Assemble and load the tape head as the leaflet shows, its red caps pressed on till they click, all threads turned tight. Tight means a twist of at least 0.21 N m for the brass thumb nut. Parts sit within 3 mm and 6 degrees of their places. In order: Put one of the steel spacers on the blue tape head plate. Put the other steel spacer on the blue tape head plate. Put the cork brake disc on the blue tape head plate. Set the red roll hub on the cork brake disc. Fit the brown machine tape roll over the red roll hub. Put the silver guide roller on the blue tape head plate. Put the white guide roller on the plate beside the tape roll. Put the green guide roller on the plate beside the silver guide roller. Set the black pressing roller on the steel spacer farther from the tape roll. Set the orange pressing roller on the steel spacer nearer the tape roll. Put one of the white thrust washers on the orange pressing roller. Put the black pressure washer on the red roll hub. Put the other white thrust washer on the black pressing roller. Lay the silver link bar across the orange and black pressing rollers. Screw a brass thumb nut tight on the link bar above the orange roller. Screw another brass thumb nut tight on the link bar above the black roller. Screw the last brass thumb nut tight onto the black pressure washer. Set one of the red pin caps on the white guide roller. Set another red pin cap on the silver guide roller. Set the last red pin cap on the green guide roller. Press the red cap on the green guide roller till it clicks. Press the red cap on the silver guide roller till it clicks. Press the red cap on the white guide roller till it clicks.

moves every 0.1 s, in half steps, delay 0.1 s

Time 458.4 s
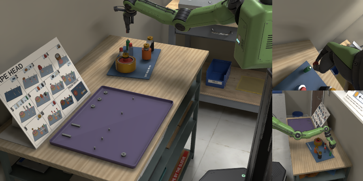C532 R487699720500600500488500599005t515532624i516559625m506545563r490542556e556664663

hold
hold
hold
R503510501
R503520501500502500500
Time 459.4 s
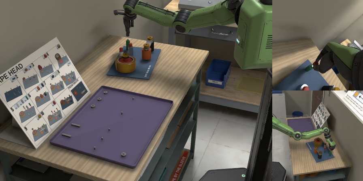C532 R486703719500600500488500599005t515532624i516559625m506545563r490542556e556666662

hold
Rt500509498i502489496r500501500
hold
hold
hold
Rt501511497i501491497
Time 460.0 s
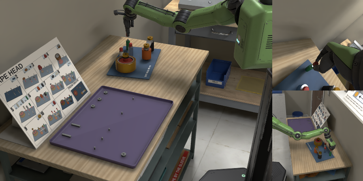C532 R486703719500600500488500599006t515531624i516558625m506545563r490543556e556666662

hold
hold
R500508500
R501516502
R500518500
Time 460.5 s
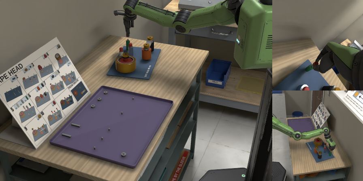C532 R486705719500600500488500599006t515531624i516558625m506545563r490543556e557666662

R500516500500498500500
R500512500
hold
hold
hold
R499504498
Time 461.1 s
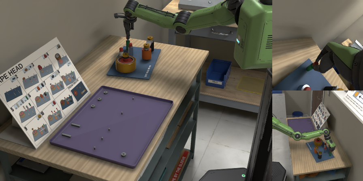C532 R486708719500600500487500599005t515531624i516558625m506545563r490543556e557667662

R499508498
R502510499
R500510500
R500510500
Rt502511497
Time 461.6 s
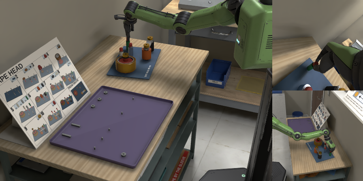C532 R486710719500600500487500599006t515531624i516558625m506545563r490543556e557668662

R500502500
hold
hold
R500502500t501506499i501496499
R500504500t499500500i500499500
R500502500t500499500i500501500
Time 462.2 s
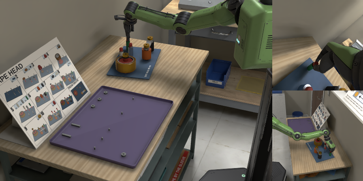C532 R486710719500600500487500599006t515530624i516558625m506545563r490543556e557668662

R500500500t500497500i499503500
R500492500t500496500i499504500
R500482500t500495500i499507500m500500502r500499502
R500470500t500498500m500497504r500498506
R500464500i500504500m500499507r500497507
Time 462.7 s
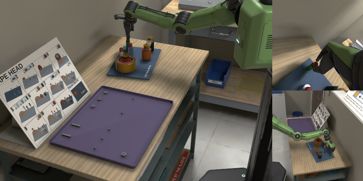C532 R486708719500600500487500599014t515525625i515564625m507544564r490542557e557667662

R500466500500502500500m500500504r500498506
R500470500i500501500m500500503r500499504
R500478500m500500502
R500486500m500500502r500500502
Rm500500502
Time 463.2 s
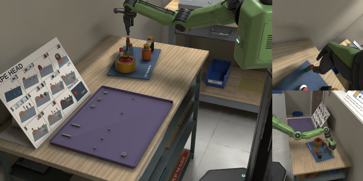C532 R486700719500600500488500599015t515525625i515568625m507543570r490540565e556665663

Rm500500502
Rm500500502
Rm500500502
Ri500501500
Rt515506500i500508501m499499505r500500501
Rt539524492i500534497m498512534r500499515
Rt549543477i503559485m496557552r497525547
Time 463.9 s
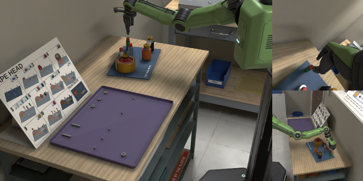C532 R486700719500600500488500599014t533532624i515581626m506542585r490539570e556665663

Rt535556462i509560474m497601527r493577547
Rt503557456m500596492r493597516
Ri508517485r496578482
Rt491515487i504503497m502509493r499527486
Rt497500501i499493508m500494505r500505496
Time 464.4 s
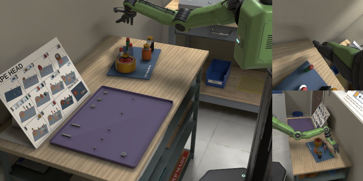C532 R486700719500600500488500599030t561601575i525641599m504651605r483639604e556665663

Rt498486510i492462525m499457519r501480512
Rt489472514i490430527m500413501r504431512
Rt477461508i495426515m502409465r506407478
Rt469458496i500448500m502444453r506429453
Rt477472492m502483469r503473454
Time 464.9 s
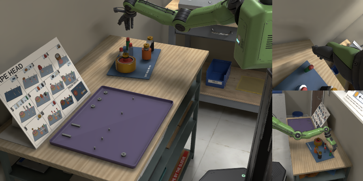C532 R486700719500600500488500599000t541569588i516565628m505550597r488551601e556665663

Rt487485494
Ri500495498m500499494r500500492
R501500497t498498499i500497499m500500495
R504504494500502500500t498498499
R507510491500506500500t498498500i500498500
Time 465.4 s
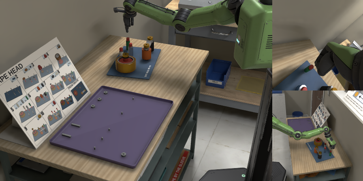C532 R486700718500600500489500599000t523546580i517549625m506544575r490540566e556665663

R505516491i500499500
R503516497t499499500
R502510499
hold
hold
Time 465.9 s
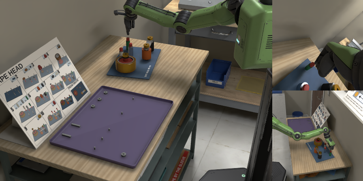C532 R487704717500600500491500600000t521544580i517548625m506544574r490540566e557667663

R500500500
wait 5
R499502498
R499506498
R502510499
R502512499
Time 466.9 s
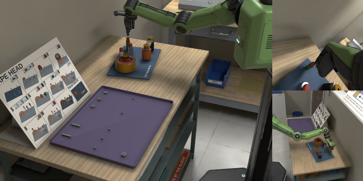C532 R487705717500600500491500600000t521544580i517548625m506544574r490540566e557667662

R500512500
R500514500
R499516498
R499518498500498500500
R499524498
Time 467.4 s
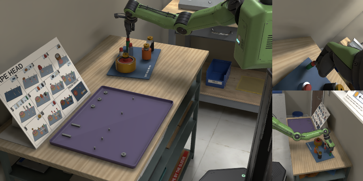C532 R487707718499600500490500600000t521544580i517547624m506544574r490540566e558668662

R499532498
R499538498499498498500
R499544496
Ri499504501
Ri499505502
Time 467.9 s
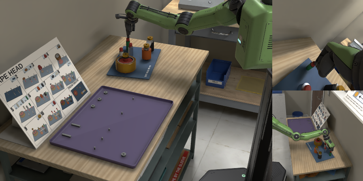C532 R488708718497600502489498599000t521544580i518545623m506544574r490540566e558669662

hold
R500544494i499504501
R500542494i499504502
R500534494
R499522492496502495500i499505502
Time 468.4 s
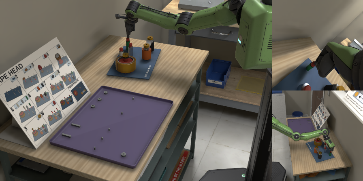C532 R488708718498600502489498599000t521544580i518545623m506544574r490540566e558669662

R498502494
R499478492499502496500
R503458471499506498500i500503501
R513450445500510500500i500501500
R519468430500510500500i500499500
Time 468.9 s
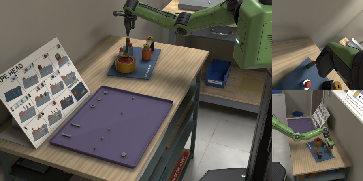C532 R489700710499600501495499600000t521544580i517550625m506544574r490540566e559670662

R519492430499508498500i500498500
R513510445
R507516463
R505516479
R501514491
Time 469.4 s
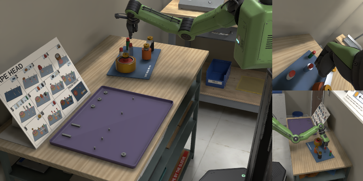C532 R492702699500600500498500600000t521544580i517547624m506544574r490540566e562676660

R499510496
R497506499
hold
hold
hold
hold
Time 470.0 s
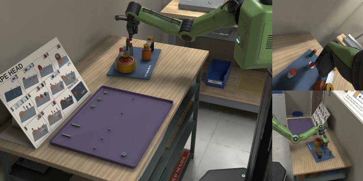C532 R491703699500600500498500600000t521544580i517547624m506544574r490540566e563676660

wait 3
R500504500500498500500
R500506500
R500510500
R500512500
R500514500
R500514500
